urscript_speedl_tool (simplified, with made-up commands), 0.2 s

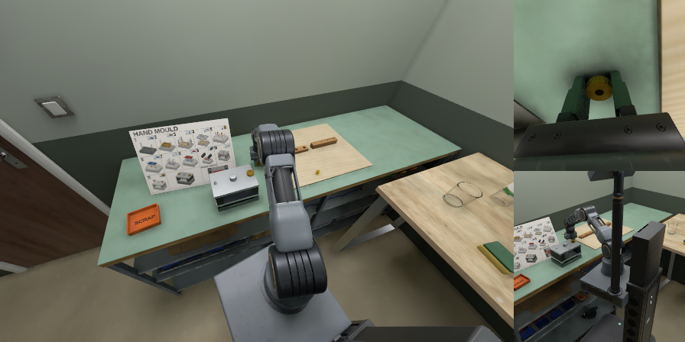R 13 681 676, 0 100 -1, 99 0 13, 31. Base. Head -28 48. Camera 696, 0 74 67, 100 0 0

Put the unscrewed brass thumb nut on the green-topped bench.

speedl(in_tool([0.000, 0.000, 0.000, 0.00, 0.00, 0.00]), a=5)
rq_move(130)
set_base([0.000, 0.000, 0.00])
set_head([0.00, 0.00])
